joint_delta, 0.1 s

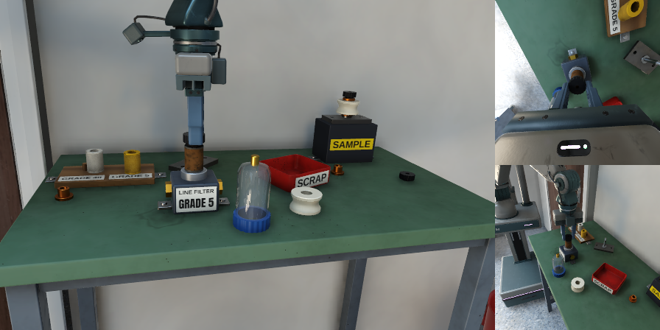R joints -23 39 10 74 -7 66 36, 596 293 121, 2 0 -100, 4 100 0, 32. Torso joints 474. Camera 605 -289 266, 12 94 -32, 99 -11 5

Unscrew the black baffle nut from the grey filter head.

R550504586508445513234490
